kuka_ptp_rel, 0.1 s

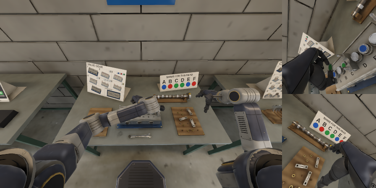R joints 82 49 -64 104 49 -82 2, 467 -391 247, 0 0 -100, 100 0 0, 96, tips 15 -12 123, 21 106 124, 4 106 125, -13 107 122, -28 104 102. L joints 2 48 -72 88 0 -112 54, 474 39 186, -3 47 -88, -100 -6 0, 9, tips 18 -29 107, 18 -62 109, 7 -44 65, -10 -42 57, -22 -41 52. Torso joints 684. Base. Head 0 49. Camera 112 -2 742, 66 0 -75, 0 -100 0

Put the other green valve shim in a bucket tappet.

L: PTP_REL {A1 -2.44, A2 0.34, A3 0.67, A4 -2.73, A5 0.21, A6 1.26, A7 0.62}
L: GRIP(0.0)
